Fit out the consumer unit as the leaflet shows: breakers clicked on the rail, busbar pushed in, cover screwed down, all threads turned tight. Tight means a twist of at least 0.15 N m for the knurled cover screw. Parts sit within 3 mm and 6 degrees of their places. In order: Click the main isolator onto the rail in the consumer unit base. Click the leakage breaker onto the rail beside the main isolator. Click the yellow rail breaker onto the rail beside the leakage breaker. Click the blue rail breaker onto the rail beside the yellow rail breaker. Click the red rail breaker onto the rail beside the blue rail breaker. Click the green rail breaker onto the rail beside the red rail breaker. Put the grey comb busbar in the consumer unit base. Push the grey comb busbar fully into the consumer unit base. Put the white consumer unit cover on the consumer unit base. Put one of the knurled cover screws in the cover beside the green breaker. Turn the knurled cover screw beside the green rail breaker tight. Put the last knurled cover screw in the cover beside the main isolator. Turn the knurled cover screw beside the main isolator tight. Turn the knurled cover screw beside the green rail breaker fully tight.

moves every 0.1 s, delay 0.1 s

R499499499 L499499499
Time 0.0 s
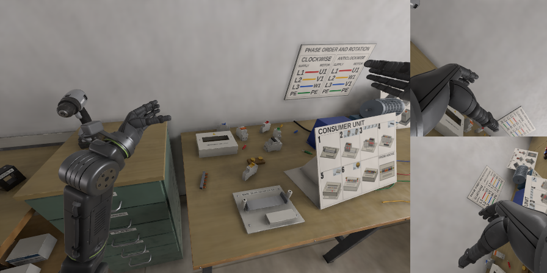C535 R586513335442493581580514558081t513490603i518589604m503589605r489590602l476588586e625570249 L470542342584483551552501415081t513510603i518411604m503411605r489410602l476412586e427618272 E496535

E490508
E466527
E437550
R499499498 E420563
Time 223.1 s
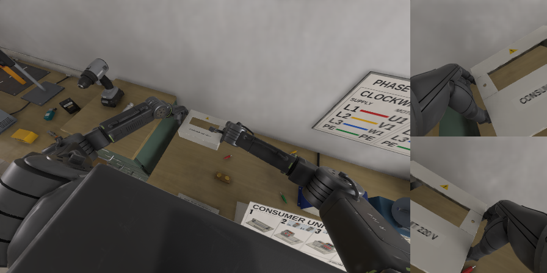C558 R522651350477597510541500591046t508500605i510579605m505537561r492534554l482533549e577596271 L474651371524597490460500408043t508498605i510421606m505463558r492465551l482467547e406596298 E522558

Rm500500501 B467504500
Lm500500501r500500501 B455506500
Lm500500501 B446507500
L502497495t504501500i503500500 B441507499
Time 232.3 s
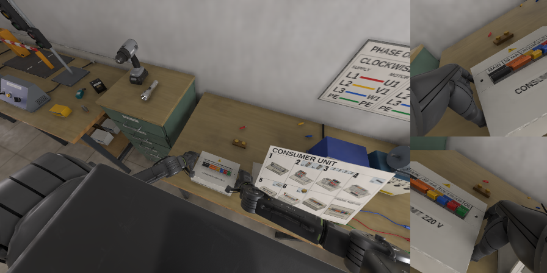C558 R536680304479597513538496592047t508499605i509581605m505537561r492534554l482533549e594608236 L489680324526596495463505407049t507503604i510419605m505464562r492466555l482468549e410613264 E522558

Rt504506501i503492501m500500497r500500498l500500498
Rt504500501i503497501r500500498l500500498
Rt504497500i503499500m500500497
Rt504496500i503500501r500501499l500501499
Ri503501500m499500500
Rt503495499i503502500m500500502r500501501l500500501
R497499499502500500500i503501500m500500503r500500502 L503500497502500499500
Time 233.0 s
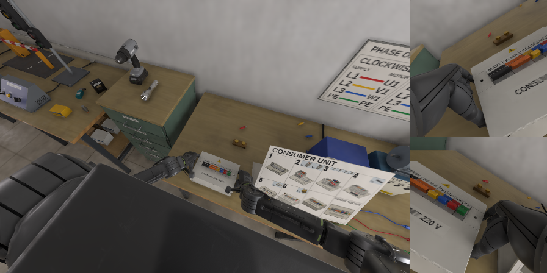C558 R536680303479597513538496592042t509503606i509579606m505537556r492534550l482534545e594608236 L488680323526596495463505407049t507503604i509419605m505464562r492466555l482468549e410613264 E522558

R497500499504500499500l500499502e498502501 L503501497504500498500
R497501500506499498500i503501500m500500502r500500502 L503501497505501497500
R498501500506499498500t504496500 L503501497506501497500
R498501500506499498500i503501500l501500501 L504501498506501497500
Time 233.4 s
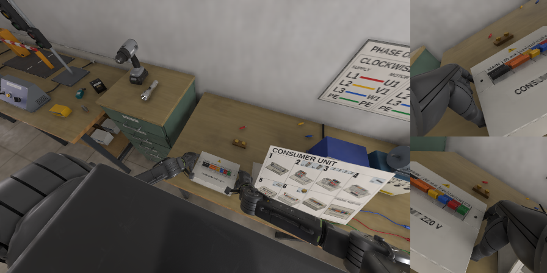C558 R536680303480597516538492592044t508501605i509580605m505537559r492534552l482533547e594609236 L488680323527596497463508407049t507503604i509419605m505464562r492466555l482468549e411613262 E522558

R497501499506499498500i503502500m500500501r500500501 L504502498506500497500
R497502499506499498500 L504502498506500497500
R497502499506499498500t504497500m500500501l500500501 L503502498506500497500
R497503499r500500501 L503503498
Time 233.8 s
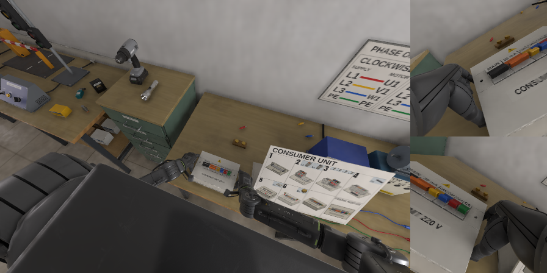C558 R537681304483596522538486592046t509500605i509580605m505537560r492534553l482533548e593610235 L489681324530595504464515408049t507503604i509419605m505464562r492466555l482468549e412614258 E522558

R497503499m500500501 L503504498
R497503499 L503504498
R497503500 L503504498
hold
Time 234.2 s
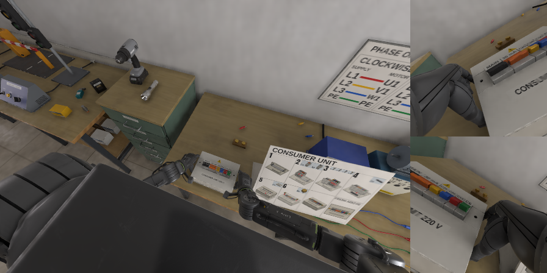C558 R537682304484595525537482591046t509500605i509580605m505537561r492534554l482533549e592611234 L489682324531595507464518409049t507503604i509419605m505464562r492466555l482468549e414615256 E522558

R497501499 L503501498
R497500499 L503501498
hold
hold
hold
